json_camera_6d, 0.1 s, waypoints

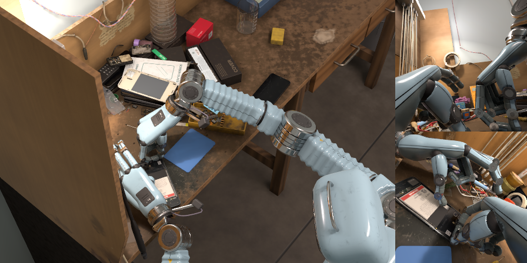R -115 62 1678, 21 53 82, -90 43 -5, 0, tips 24 81 126, 25 93 125, 5 62 78, -10 58 73, -21 58 67. L -167 85 1606, -15 -26 95, 62 73 30, 108, tips 15 -30 126, 25 -155 128, 6 -155 127, -9 -63 72, -21 -61 62. Camera 2145, 0 -61 -79
{"right": {"position": [-0.115, 0.062, 1.678], "rotation": [0.376, 0.729, -0.572, -0.903, 0.428, -0.049], "gripper": 0.000, "thumb": [0.024, 0.081, 0.126], "index": [0.025, 0.093, 0.125], "middle": [0.005, 0.062, 0.078], "ring": [-0.010, 0.058, 0.073], "little": [-0.021, 0.058, 0.067]}, "left": {"position": [-0.167, 0.085, 1.606], "rotation": [0.774, -0.631, -0.057, 0.616, 0.729, 0.297], "gripper": 0.108, "thumb": [0.015, -0.030, 0.126], "index": [0.025, -0.155, 0.128], "middle": [0.006, -0.155, 0.127], "ring": [-0.009, -0.063, 0.072], "little": [-0.021, -0.061, 0.062]}}

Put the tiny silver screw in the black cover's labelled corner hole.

{"right": {"position": [-0.115, 0.062, 1.679], "rotation": [0.376, 0.730, -0.571, -0.900, 0.434, -0.039], "gripper": 0.001, "thumb": [0.023, 0.083, 0.125], "index": [0.023, 0.091, 0.125], "middle": [0.005, 0.061, 0.080], "ring": [-0.010, 0.058, 0.073], "little": [-0.019, 0.058, 0.067]}, "left": {"position": [-0.166, 0.085, 1.607], "rotation": [0.778, -0.626, -0.050, 0.610, 0.735, 0.296], "gripper": 0.108, "thumb": [0.013, -0.028, 0.126], "index": [0.025, -0.155, 0.128], "middle": [0.006, -0.155, 0.127], "ring": [-0.010, -0.063, 0.071], "little": [-0.020, -0.061, 0.062]}}
